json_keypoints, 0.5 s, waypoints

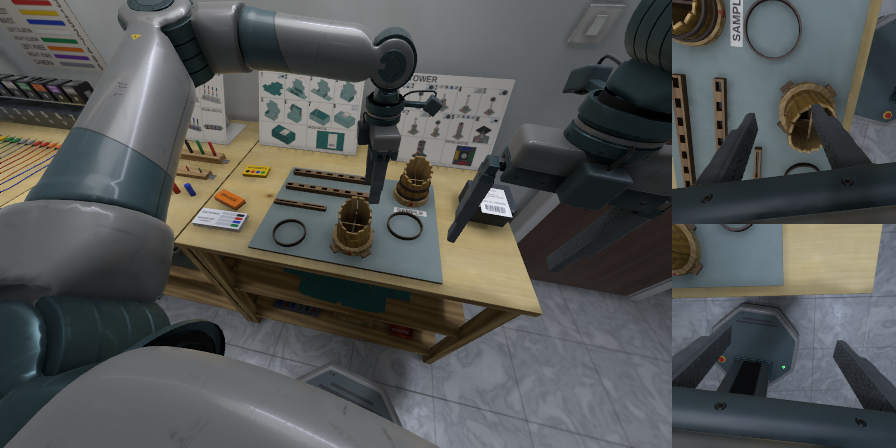R 399 -129 245, 0 0 -100, 0 -100 0, 128. L 550 107 163, 0 -1 -100, -92 -40 0, 68. Base. Camera 127 30 521, 60 24 -76, 37 -93 0
{"right": {"points": [399.1, -129.0, 364.8, 398.9, -55.3, 244.6, 398.8, -203.3, 245.0]}, "left": {"points": [550.5, 107.3, 283.2, 509.8, 89.1, 163.5, 590.4, 124.2, 163.0]}, "base": [0.0, 0.0, 0.000]}

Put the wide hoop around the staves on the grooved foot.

{"right": {"points": [399.4, -131.1, 364.2, 399.3, -57.2, 244.1, 399.2, -205.2, 244.3]}, "left": {"points": [597.6, 1.3, 199.4, 533.4, -36.2, 79.6, 661.7, 37.7, 79.3]}, "base": [0.3, 0.2, 0.000]}
